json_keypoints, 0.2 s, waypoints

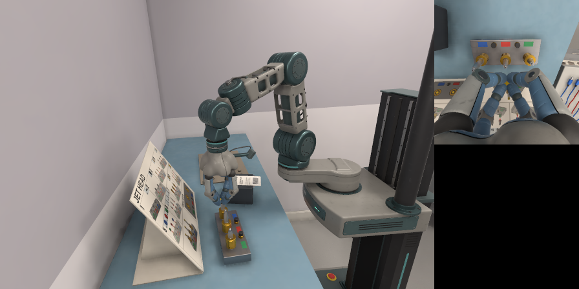R 504 144 161, 0 0 -100, 65 76 0, 6, tips 0 -12 158, 13 0 157, 0 13 158, -12 0 157. Base. Camera 521 764 568, -2 -94 -35, -100 5 -6
{"arm": {"points": [504.4, 144.4, 281.2, 495.9, 134.1, 161.3, 513.0, 154.0, 161.2], "thumb": [0.0, -12.3, 157.5], "index": [13.2, 0.0, 156.8], "middle": [0.0, 13.0, 158.2], "ring": [-12.4, 0.0, 157.4]}, "base": [0.0, 0.0, 0.000]}

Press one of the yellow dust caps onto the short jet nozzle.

{"arm": {"points": [499.4, 183.7, 271.9, 493.0, 176.3, 151.9, 505.9, 191.5, 151.9], "thumb": [0.0, -1.2, 151.6], "index": [-0.1, 0.0, 149.3], "middle": [0.0, -5.0, 148.1], "ring": [3.1, 0.0, 148.1]}}
